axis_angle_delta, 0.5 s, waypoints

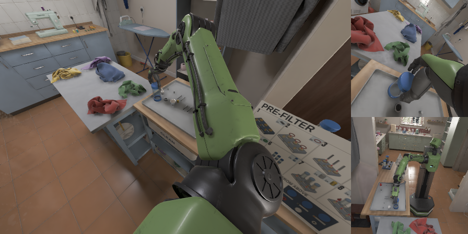R 645 -477 127, 0 0 -100, 99 -13 -1, 71, tips 15 4 124, 24 90 125, 6 89 125, -10 40 66. Base. Head -49 48. Camera 102 -59 563, 44 -50 -75, -75 -66 0

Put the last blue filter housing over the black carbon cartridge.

position: 0.1 0.0 -0.6; rotation: -0.05 -0.18 -0.98 0.5; gripper: 7.1; thumb: -0.1 0.0 0.0; middle: 0.0 0.0 0.0; ring: 0.0 0.0 -0.1
base: 0.0 0.0 0.0
head: 0.1 0.0
